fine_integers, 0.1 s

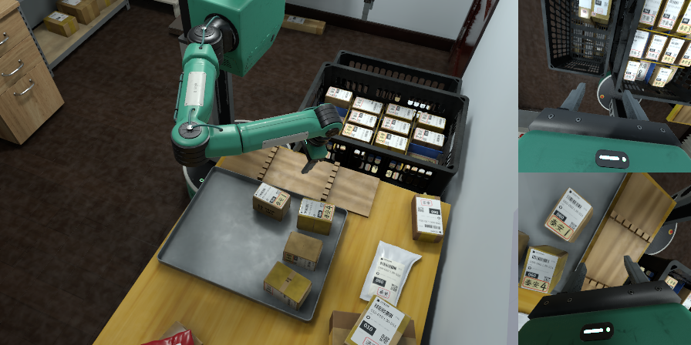R 473 -346 909, -29 -1 -96, -71 68 20, 72. L 414 322 1050, 0 0 -100, 11 -99 0, 72. Base. Camera 771 -1138 1916, -30 53 -79, 87 49 0
47278,-34640,90901,11543,-26208,-1526,7188,41442,32240,105023,-31318,-1759,15,7206,0,0,0

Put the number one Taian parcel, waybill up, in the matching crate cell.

45999,-38660,90808,7876,-27084,-1168,7188,41429,32219,105035,-31321,-1758,18,7206,-12,1,-1
